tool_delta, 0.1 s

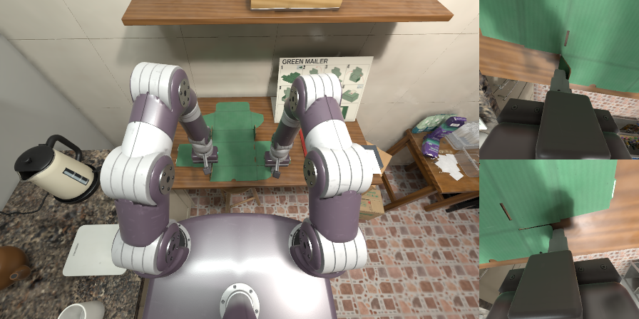R 149 779 394, 0 100 0, 100 0 2, 0. L -132 735 387, -1 100 0, 100 1 3, 0. Base. Head 0 60. Camera 791, 0 87 50, 100 0 0

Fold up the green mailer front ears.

R500499502500500500500 L499527522499500500500 B500500500
